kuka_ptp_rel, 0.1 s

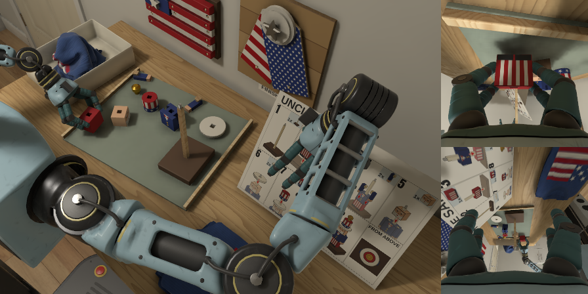R joints 102 88 -82 90 -67 106 14, 404 -444 299, 4 38 -93, -100 9 0, 112, tips 19 -66 131, 19 66 131, -19 66 131, -19 -66 131. L joints 84 78 -114 119 -64 38 23, 381 183 65, 8 -66 -75, 99 12 0, 47, tips 19 31 130, 19 -32 131, -19 -32 131, -19 31 130. Torso joints 700. Base. Camera -70 -560 935, 51 32 -80, 53 -85 -1

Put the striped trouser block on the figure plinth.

R: PTP_REL {A1 -0.06, A2 0.02, A3 -0.05, A4 0.03, A5 -0.01, A6 -0.09, A7 -0.04}
L: PTP_REL {A1 3.11, A2 -1.77, A3 -0.31, A4 1.28, A5 -0.76, A6 0.70, A7 4.19}
L: GRIP(32.5)
